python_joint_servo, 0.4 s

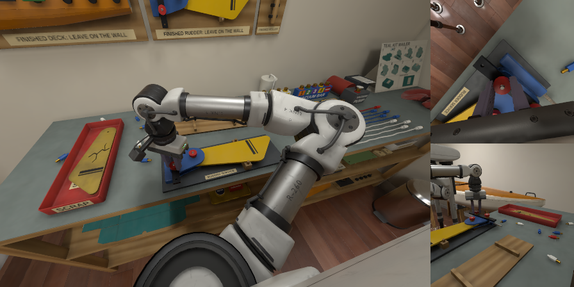R joints 67 109 -71 132 -63 91 103, 567 25 84, 0 0 -100, 57 82 0, 27. Torso joints 539. Base. Camera 248 -23 473, 68 -20 -71, -29 -96 0
arm.servo_j([1.169, 1.905, -1.245, 2.297, -1.107, 1.581, 1.791])
arm.gripper.move(0.027)
torso.move(0.539)
base.move(0.000, 0.000, 0.000)

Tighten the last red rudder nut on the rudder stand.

arm.servo_j([1.177, 1.927, -1.259, 2.296, -1.100, 1.554, 2.640])
arm.gripper.move(0.000)
torso.move(0.541)
